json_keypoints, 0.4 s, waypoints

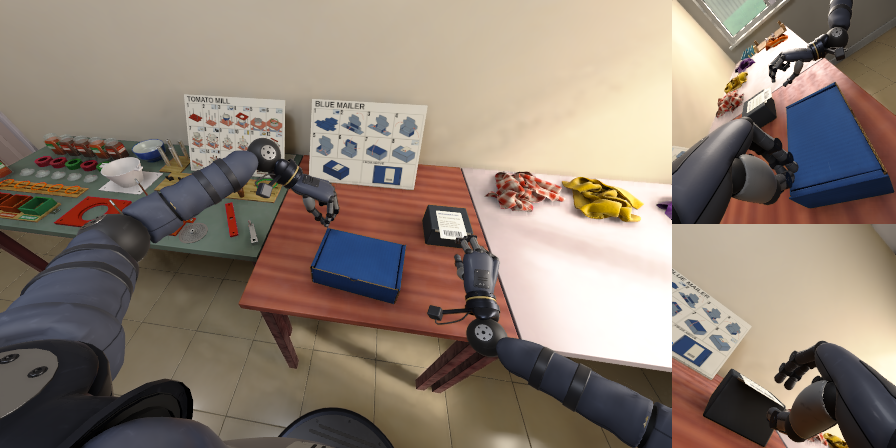R 602 -184 90, 88 11 -47, 47 5 88, 30, tips 15 24 124, 24 69 125, 6 69 125, -10 40 66, -21 39 60. L 557 175 145, -2 -16 -99, -22 96 -15, 0, tips 13 -41 123, 23 -50 125, 6 -50 126, -10 -41 60, -21 -40 54. Base. Camera 127 22 616, 66 19 -73, 28 -96 0
{"right": {"points": [497.1, -197.2, 146.2, 590.8, -185.5, 68.0, 614.0, -183.0, 112.0], "thumb": [14.8, 24.1, 124.2], "index": [23.9, 69.1, 125.2], "middle": [6.2, 69.0, 124.9], "ring": [-9.9, 40.1, 66.1], "little": [-21.3, 39.2, 59.7]}, "left": {"points": [559.8, 194.2, 263.8, 555.0, 184.7, 143.9, 559.5, 165.4, 146.9], "thumb": [13.4, -41.5, 123.1], "index": [23.4, -49.5, 124.9], "middle": [6.0, -50.4, 125.7], "ring": [-10.0, -41.5, 60.2], "little": [-21.3, -40.3, 54.3]}, "base": [0.0, 0.0, 0.000]}

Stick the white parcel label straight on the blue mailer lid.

{"right": {"points": [502.9, -196.4, 136.1, 596.4, -184.7, 57.7, 619.6, -182.3, 101.5], "thumb": [15.5, 24.6, 123.8], "index": [24.2, 68.9, 125.4], "middle": [6.2, 69.1, 125.0], "ring": [-9.9, 40.0, 66.6], "little": [-21.2, 38.5, 58.8]}, "left": {"points": [564.3, 189.1, 258.1, 564.1, 181.8, 138.0, 564.1, 162.0, 140.8], "thumb": [13.7, -42.7, 122.2], "index": [23.0, -48.2, 124.4], "middle": [5.8, -48.2, 124.6], "ring": [-10.1, -41.5, 60.3], "little": [-20.9, -40.3, 54.3]}}
